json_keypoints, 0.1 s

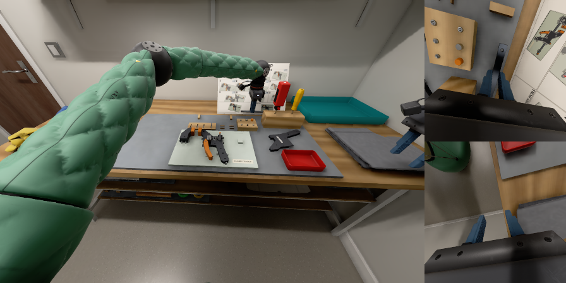R 453 -522 154, 0 0 -100, 100 0 0, 43. L 907 -189 63, 1 1 -100, 100 0 1, 15. Base. Head 3 38. Camera 146 -3 435, 78 5 -63, 5 -100 -1
{"right": {"points": [453.0, -522.1, 274.0, 421.1, -521.9, 154.0, 484.4, -522.0, 153.9]}, "left": {"points": [905.8, -189.8, 182.9, 923.8, -189.2, 63.0, 889.3, -189.1, 62.8]}, "base": [0.0, 0.0, 0.000], "head": [0.055, 0.672]}

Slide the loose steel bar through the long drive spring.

{"right": {"points": [453.3, -521.4, 274.2, 421.3, -521.3, 154.3, 484.7, -521.4, 154.1]}, "left": {"points": [906.6, -154.2, 203.7, 916.8, -154.3, 83.7, 896.5, -154.3, 83.7]}}
